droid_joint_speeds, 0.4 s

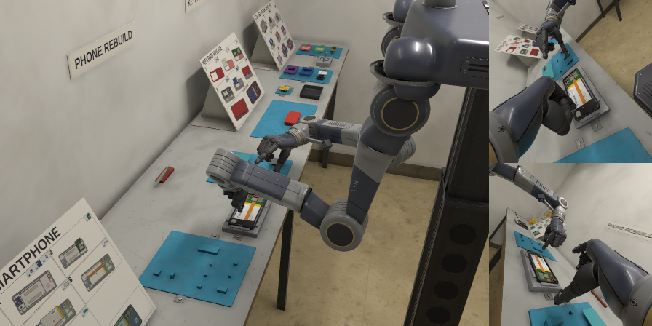R joints 5 -2 24 80 85 -90 -102, 411 -135 92, 35 65 -67, 31 60 74, 71, tips 15 -12 123, 16 105 124, 6 44 75, -10 40 66, -22 39 59. L joints 2 17 -9 84 42 -91 -82, 436 54 67, 7 -6 -100, 2 100 -6, 0, tips 21 -44 80, 18 -48 125, 6 -43 74, -10 -40 66, -22 -39 60. Torso joints 689. Base. Camera 120 1131 849, 24 -84 -49, -96 -28 2

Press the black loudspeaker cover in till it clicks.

[0.10, 0.30, 0.07, 0.13, -0.79, -0.37, 0.25, 0.48, -0.001, 0.041, 0.000, -0.002, -0.034, 0.004, 0.000, 0.000, 0.000, 0.000, 0.000, 0.000, 0.000, 0.000, 0.000, 0.07, -0.15, 0.12, 0.01, 0.23, 0.15, -0.04, 1.00, 0.000, 0.000, 0.000, 0.000, 0.000, 0.000, 0.000, 0.000, 0.000, 0.000, 0.000, 0.000, 0.000, 0.000, 0.000, 0.000, 0.000, 0.000, 0.000]
